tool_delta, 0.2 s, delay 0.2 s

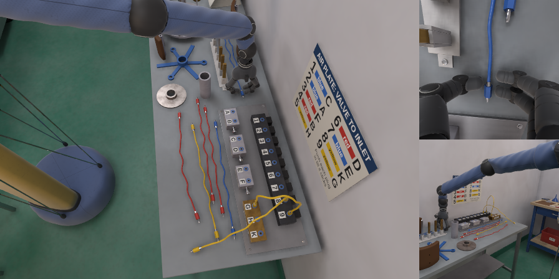R 142 1041 822, 0 100 -2, 98 0 20, 20, tips 0 -22 159, 15 21 160, -15 21 160. Base. Camera 1041, -1 88 47, 100 1 0

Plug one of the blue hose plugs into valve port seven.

R498500503500500500488t500507500i500493500m500493500 B500500500
